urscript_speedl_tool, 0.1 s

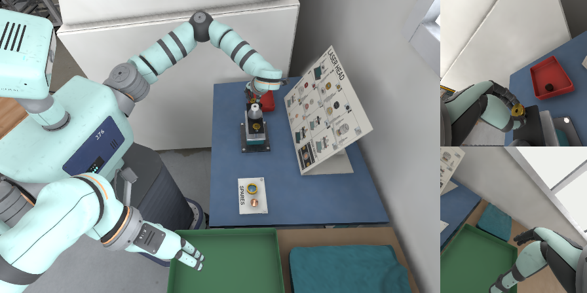R -133 450 83, 0 100 0, 91 0 -41, 81, tips 13 -10 103, 18 89 104, 3 90 105. L 63 643 665, 0 100 0, 49 0 -87, 21, tips 12 -22 104, 18 -56 105, 3 -56 105. Base. Camera 801, -9 82 57, 99 11 0

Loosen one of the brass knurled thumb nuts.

speedl(in_tool([0.000, 0.000, 0.000, 0.00, 0.00, 0.00]), a=5) # right
rq_move(0) # right
set_thumb([0.000, 0.000, 0.000]) # right
set_index([0.000, 0.000, 0.000]) # right
set_middle([0.000, 0.000, 0.000]) # right
speedl(in_tool([0.000, 0.000, 0.000, -0.02, 0.00, -2.07]), a=5) # left
rq_move(235) # left
set_thumb([0.000, 0.000, 0.000]) # left
set_index([0.000, 0.000, 0.000]) # left
set_middle([0.000, 0.000, 0.000]) # left
set_base([0.000, 0.000, 0.00])
